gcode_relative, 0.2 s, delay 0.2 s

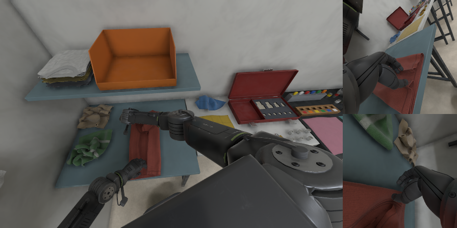R 644 9 819, 21 -32 -92, 77 63 -5, 27, tips 12 19 105, 18 59 105, 3 59 105, -10 60 102, -24 62 92. L 332 26 818, 11 -24 -96, -40 88 -27, 25, tips 13 -20 105, 17 -58 106, 3 -58 106, -11 -59 102, -23 -61 92. Base. Head -26 52. Camera 121 -32 1476, 56 -27 -78, -43 -90 0

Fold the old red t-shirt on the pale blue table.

T1 G91 G1 X0.0 Y0.0 Z0.0 A0.0 B0.0 C0.0 S27.5
